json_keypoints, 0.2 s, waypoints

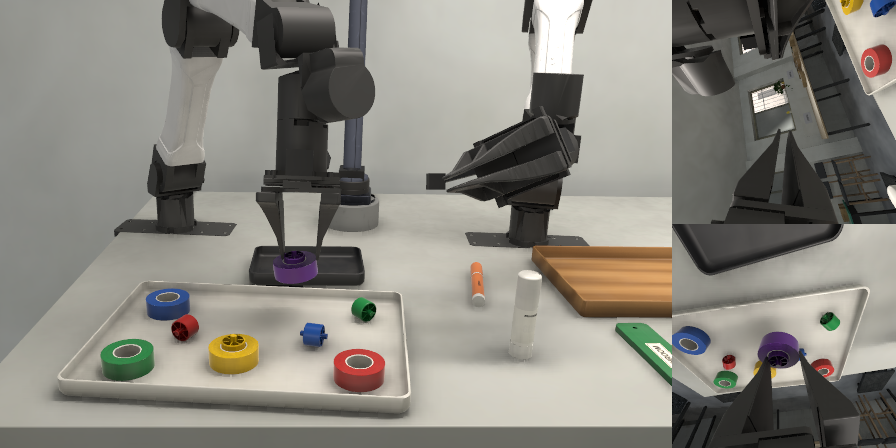R 383 -47 889, 27 0 -96, -6 100 -2, 38. L 426 121 989, 82 -56 6, 33 39 -86, 10. Camera 1082 34 1152, -95 -5 -31, -6 100 2
{"right": {"points": [350.4, -46.8, 1004.7, 384.8, -75.3, 889.7, 381.3, -17.8, 888.8]}, "left": {"points": [327.6, 189.0, 982.6, 431.4, 127.3, 976.3, 421.4, 115.3, 1002.4]}}

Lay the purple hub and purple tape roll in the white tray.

{"right": {"points": [345.4, -33.5, 970.6, 387.1, -71.2, 860.9, 380.2, -16.0, 853.7]}, "left": {"points": [327.6, 189.8, 982.6, 431.8, 128.7, 976.7, 421.7, 116.6, 1003.1]}}
